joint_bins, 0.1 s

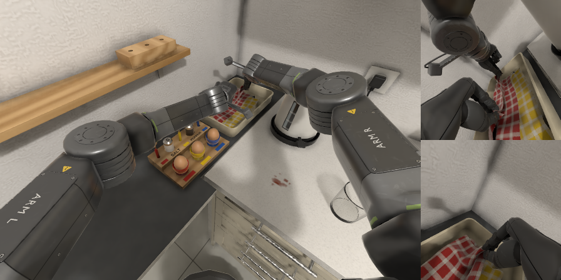R joints 91 20 -116 34 64 -39 78, 778 -324 78, 32 2 -95, 78 -56 26, 0, tips 14 38 125, 23 48 125, 8 49 126, -10 43 56, -22 42 51. L joints 82 -13 -94 43 32 -34 49, 663 -202 83, 47 -8 -88, -70 57 -42, 0, tips 16 -35 125, 22 -47 125, 6 -45 125, -10 -43 56, -22 -42 51. Torso joints 334. Base. Head -11 46. Camera 81 -18 523, 67 -14 -73, -20 -98 0

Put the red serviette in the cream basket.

129 131 127 132 126 128 131 0 128 128 128 128 128 128 128 128 128 128 128 128 128 128 128 127 128 128 131 125 126 130 0 128 128 128 128 128 128 128 128 128 128 128 128 128 128 128 128 128 128 128 128 128
